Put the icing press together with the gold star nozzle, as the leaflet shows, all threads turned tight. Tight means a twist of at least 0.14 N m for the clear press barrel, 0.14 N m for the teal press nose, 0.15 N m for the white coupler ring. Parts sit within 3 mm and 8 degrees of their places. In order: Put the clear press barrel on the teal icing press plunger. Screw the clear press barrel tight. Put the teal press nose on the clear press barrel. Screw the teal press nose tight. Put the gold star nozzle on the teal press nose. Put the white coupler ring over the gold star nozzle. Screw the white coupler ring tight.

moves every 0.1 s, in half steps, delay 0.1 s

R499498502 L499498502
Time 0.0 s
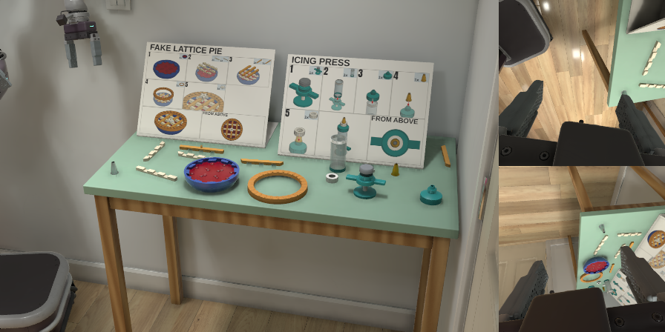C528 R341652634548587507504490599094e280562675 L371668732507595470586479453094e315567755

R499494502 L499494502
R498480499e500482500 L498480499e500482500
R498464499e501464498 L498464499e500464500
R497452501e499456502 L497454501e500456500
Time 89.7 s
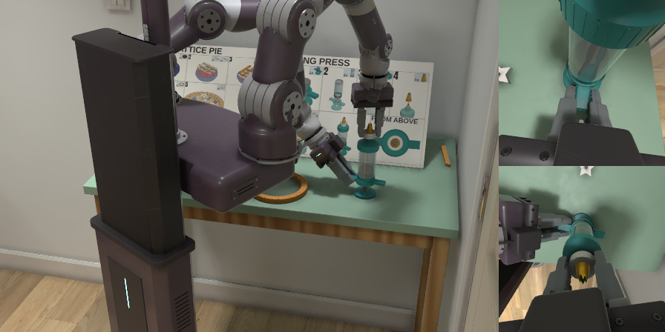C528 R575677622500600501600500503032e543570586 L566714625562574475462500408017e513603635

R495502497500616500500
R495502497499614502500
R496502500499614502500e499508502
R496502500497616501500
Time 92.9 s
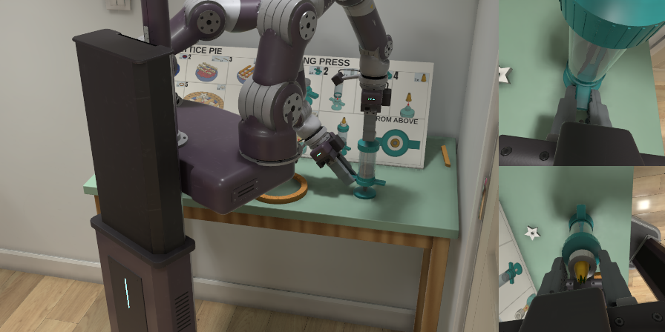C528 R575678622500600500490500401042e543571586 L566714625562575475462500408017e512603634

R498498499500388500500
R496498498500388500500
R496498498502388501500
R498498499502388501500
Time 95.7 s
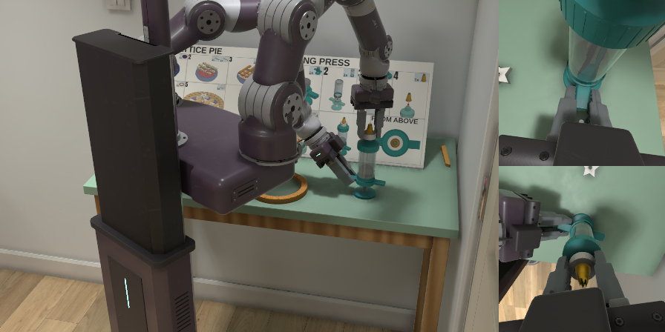C528 R575678622500600501600500498032e543571586 L565714624562575475461500408017e512603634

R496498500497612501500
R496498500499614502500
R496498500500614500500
R496500498500612500500
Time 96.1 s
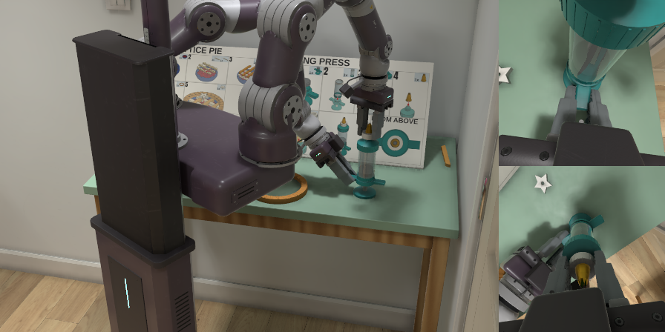C528 R575678622500600500564500423032e543571586 L565714625562574475462500408017e512603635

R496500498500612500500
R496500500500612500500
R496500500500612500500
R496500500500612500500
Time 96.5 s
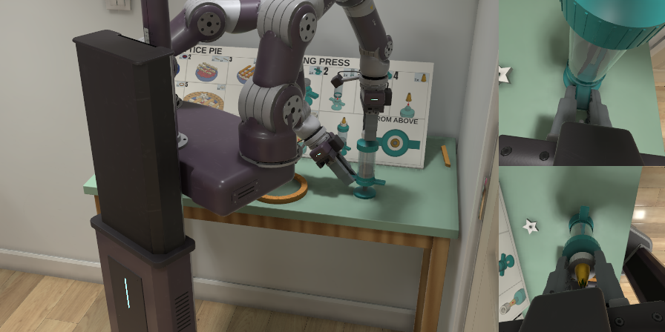C528 R575678622500600500484500401032e543571586 L565714625562574474462500408017e512603635

R496500500500612500500
R496500500500612500500
R496500500500612500500
R497498501498610499500
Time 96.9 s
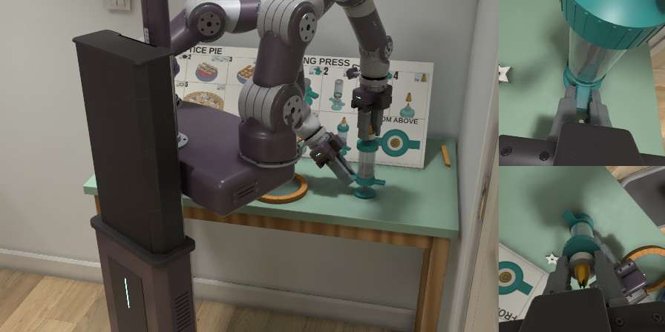C528 R575678622500600501415500448032e543571586 L565714625562574474462499407017e512603635

R497498501498600499500
R497500501500584500510
R497500501500550500500
hold
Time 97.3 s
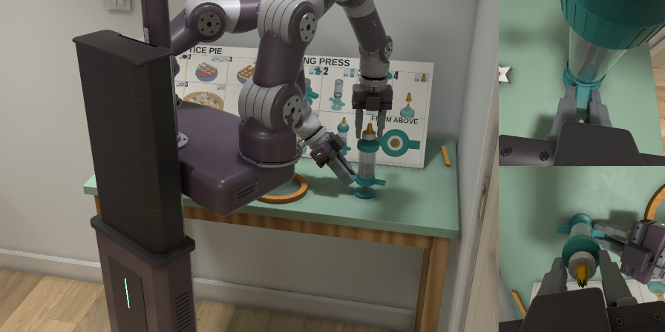C528 R575678622500600500401500514042e543571586 L566714625562574474462500408017e513603635

R497498501500502500500
R497496501500494500500
R497496501500464500500
R498498499502430501500
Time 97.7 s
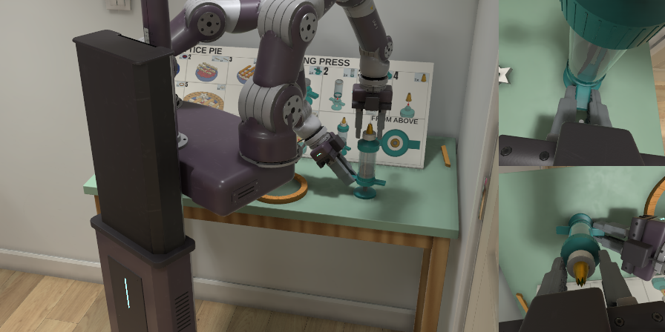C528 R575678622500600500401500516042e543571586 L566714625562575475462500408017e513603634

R498498499502406501500
R496498498501394498500
R496498498501388498500
R497498501502388501500
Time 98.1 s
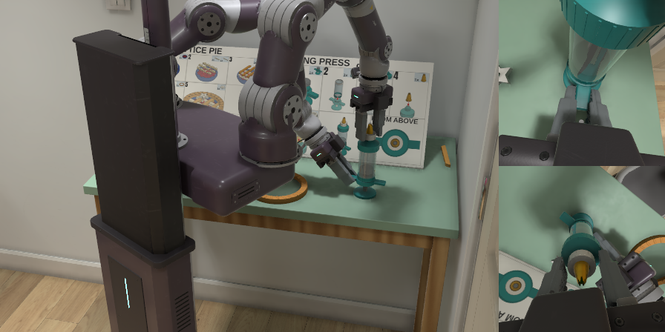C528 R575678622500600500418500443042e543571586 L566714625562575475462500408017e513603634

R497498501502388501500
R498498499500388500500
R498498499500388500500
R498498499500388500500
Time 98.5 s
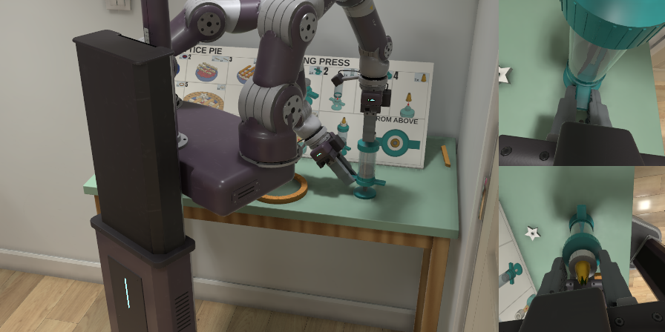C528 R575678622500600500490500401042e543571586 L566714625562575475462500408017e513603635

R498498499502388501500
R496498500502388501500
R496498498500388500500
R498498499500386500500
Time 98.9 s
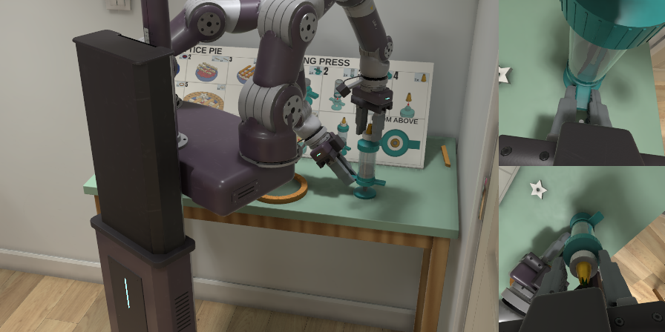C528 R575678622500600501569501427042e543571586 L566714625562575475462500408017e513603635

R498498499500388500500
R498498499500388500500
R497498501502388501500
R497498501502388501500
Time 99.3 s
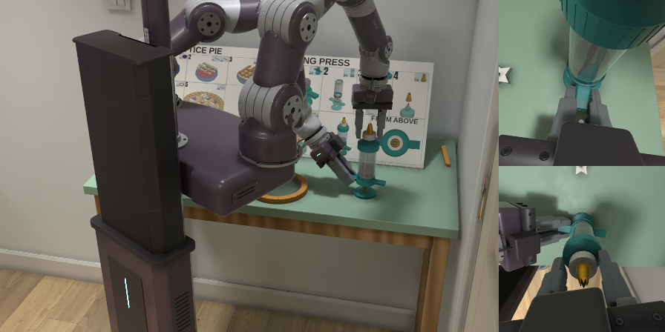C528 R575678622500600500600500505042e543571586 L566714625562575475462500408017e513603635

R498498499501388498500
R498498499501388498500
R496498498502388501500
R496498498502390501500
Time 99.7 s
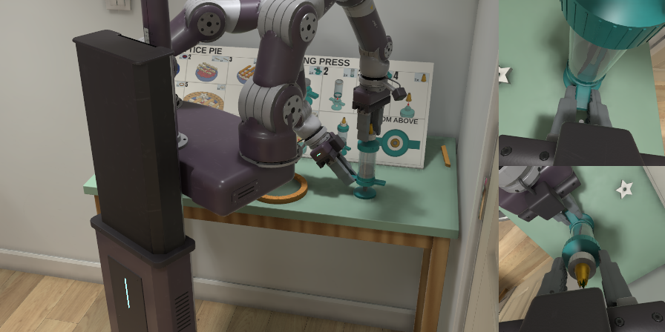C528 R575678622500600500562500579042e543571586 L566714625562575475462500408017e513603634

R498498499500400500500
R497498501500416500484
R497498501502450501500
hold
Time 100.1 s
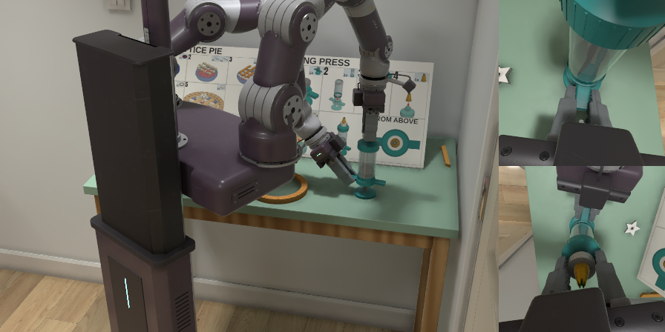C528 R575678622499600500497500600032e543571586 L566714625562575475462500407017e513603634

hold
hold
R497498501501500498500
hold
hold
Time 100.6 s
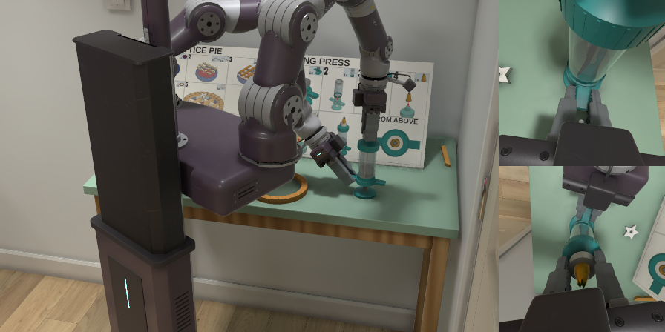C528 R575678622499600500495500600032e543571586 L566714625561575475462500407017e513603635

R498498499500536500500 L498498499
R498498499500574500500
R497498501500596500500
R496498500498606499500
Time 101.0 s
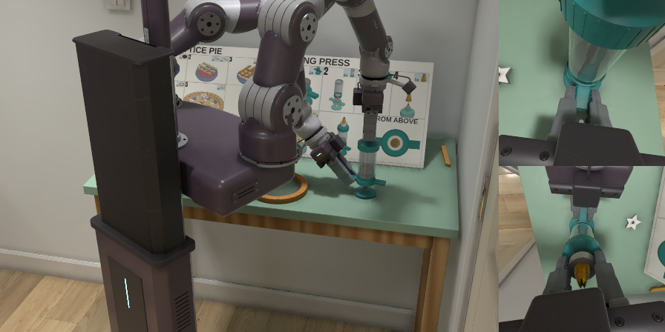C528 R575678622500600500513500599032e544571586 L566714625562575475462500408017e513603635

R496498500498612499500
R498498499500612500500
R498498499500612500500
R498498499498612499500
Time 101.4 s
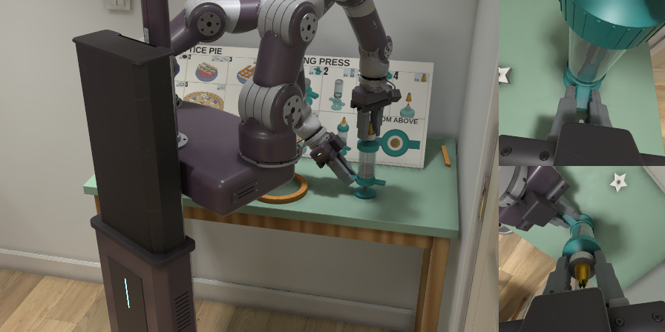C528 R575678622500600501587500550032e543571586 L566714625562574474462500408017e513603635

R496498498498612499500
R496498498497612501500
R496498500499612502500
R496500500500612500500
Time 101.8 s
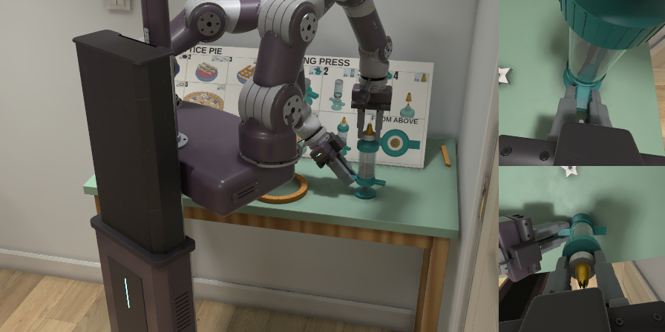C528 R575678622500600500594500467032e543571586 L566714625562574475462500408017e513603635

R496500498500612500500
R496498498500614500500
R496498500500614500500
R496498500499612502500
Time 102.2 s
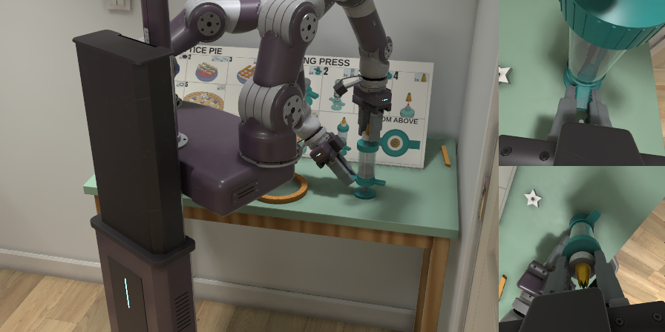C528 R575679622500600501546500411032e544571586 L566714625562574475462500408017e513603635

R496498500499612502500
R497500501498612499500
R496500500498612499500
R496498500500612500500
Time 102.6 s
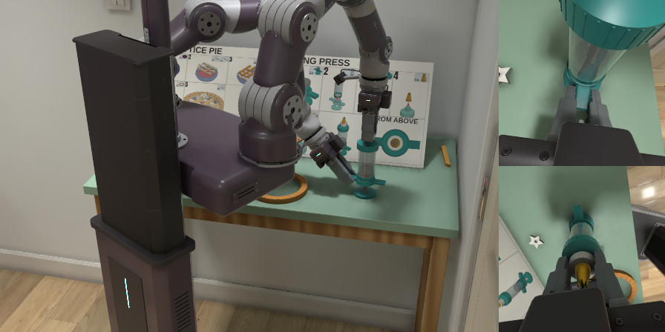C528 R575679622500600500453500412032e544571586 L566714625562574474462500408017e512603635

R496498498500612500500
R496498498499610502500
R497498501499600502500
R497498501497584501510
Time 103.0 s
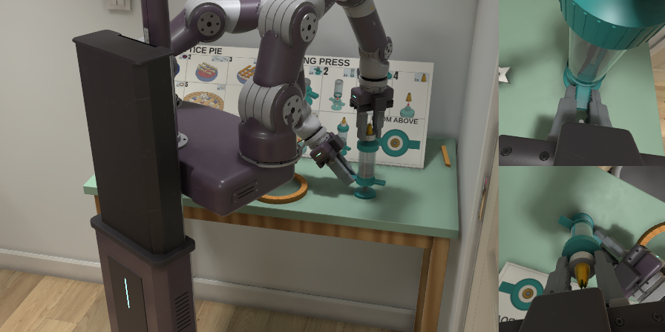C528 R575679622500600501403500477032e544571586 L566714625562574474462500408017e513603635

R496498500500550500500
R497498501500516500500
hold
R497498501500494500500
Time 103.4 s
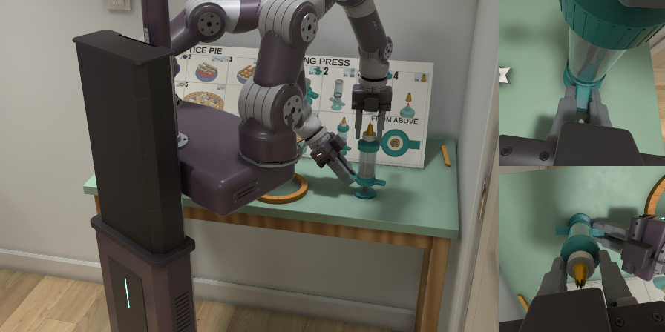C528 R575679622500600501402500517042e544571586 L566714625562575475462500408017e513603634

R498498499500464500500
R498498499500428500500
R498498499502404501500
R496498500502392501500
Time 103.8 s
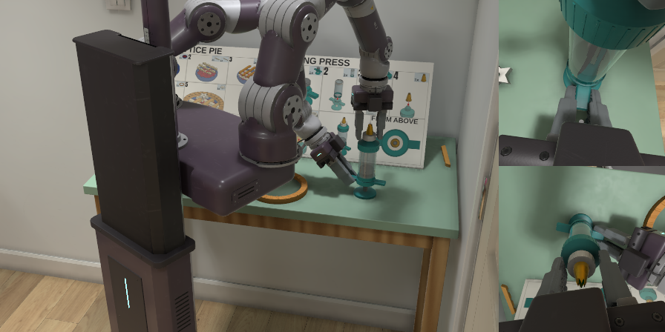C528 R575679622500600500401500490042e544571587 L566714625562575475462500408017e513603635

R496498500503388499500
R498498499502388501500
R498498499500386500500
R498498499500386500500
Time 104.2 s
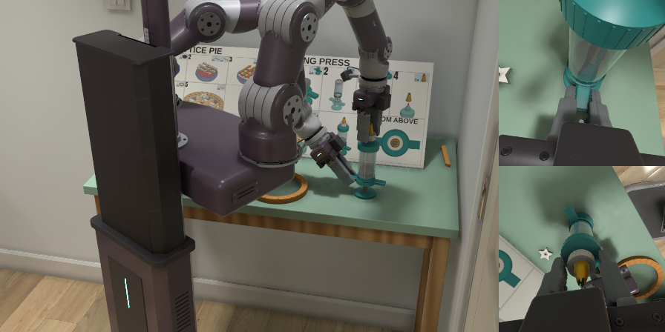C528 R575679622500600501433500426042e544571586 L566714625562575475462500408017e513603635

R498498499502386501500
R498498499502388501500
R497498501500388500500
R497498501500386500500
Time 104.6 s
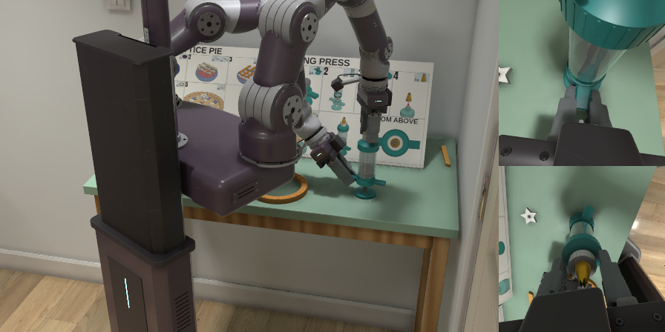C528 R575679622500600501524501403042e544571586 L566714625562575475462500408017e513603635

R498498499502386501500
R498498499502386501500
R496498498501386498500
R496498498501388498500
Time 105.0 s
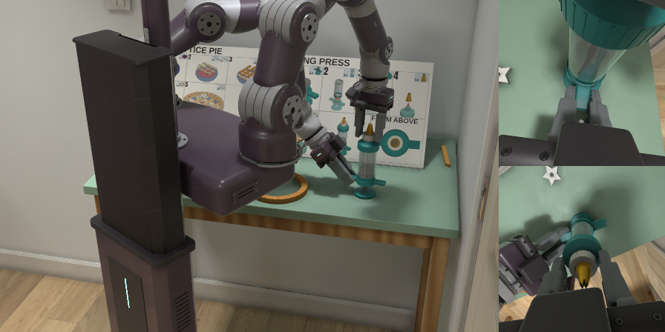C528 R575679622499600500584501446042e544571586 L566714625562575475462500408017e513603635

R497498501500388500500
R497498501500386500500
R498498499502386501500
R498498499502388501500
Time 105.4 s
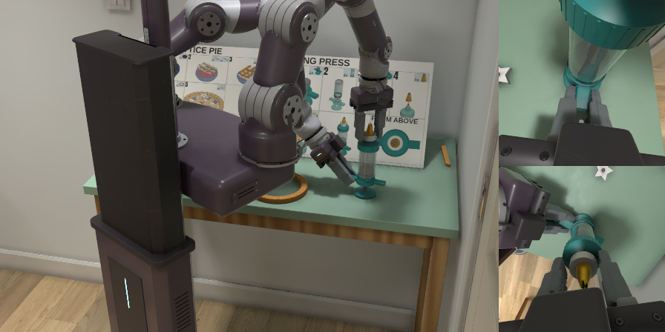C528 R575679622500600500592500540042e544571587 L566714625562575475462500408017e513603635

R498498499500388500500
R498498499501388498500
R497498501503398499500
R496498500502416501484
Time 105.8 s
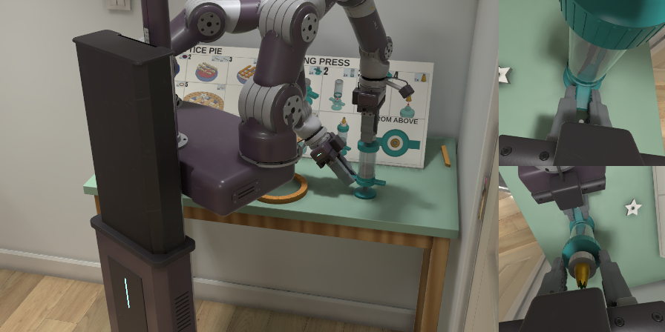C528 R575679622500600500540500592042e544571587 L566714625562575475462500408017e513603635

R496498498500450500500
R498498499
hold
R498498499500506500500
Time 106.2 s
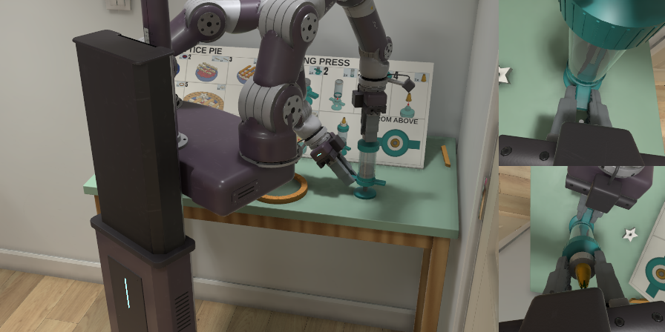C528 R575679622500600500489500599032e544571586 L566714625562575475462500408017e513603635

R498498499500538500494
R498498499498572499500
R498498499498596499500
R498498499498610499500
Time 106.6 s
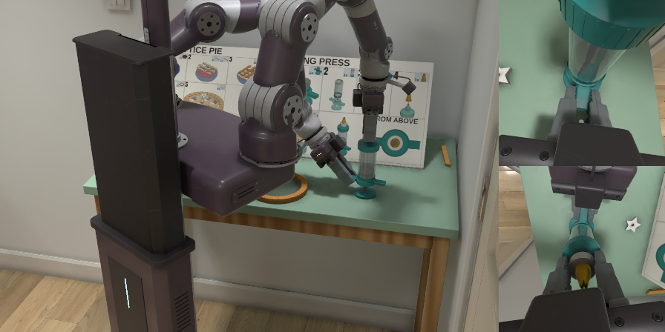C528 R575679622500600500518500598032e544571586 L566714624561575475462500408017e513603634

R498498499498616499500
R496498498498616499500
R496498498497616501500
R496498498497616501500
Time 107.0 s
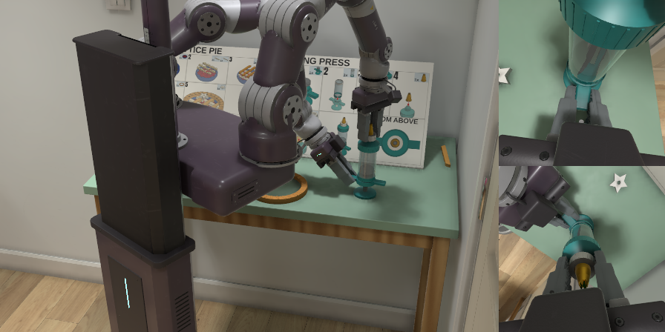C528 R575679622500600501586499550032e544571586 L566714624561575475462500408017e513603634

R496498498497616501500
R496500498499616502500
R496498500500616500500
R496498500500616500500
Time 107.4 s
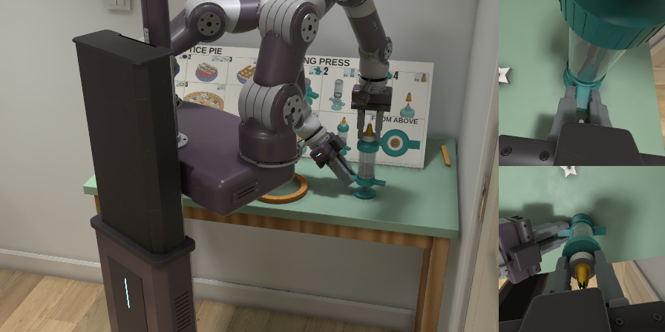C528 R575679622500600500597500476032e544571587 L566714625562575475461501408017e513603634

R496500500499616502500
R496500498499616502500
R496498498500616500500
R496498500500616500500
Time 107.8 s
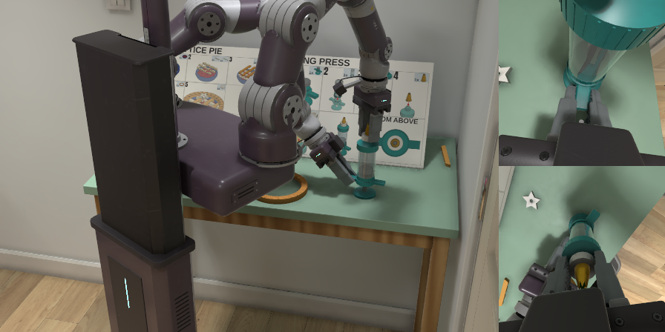C528 R575679622500600500542500409032e544571587 L565714625562574475462500408017e513603635

R496498500500616500500
R496500500500616500500
R496500500500616500500
R496498500498614499500
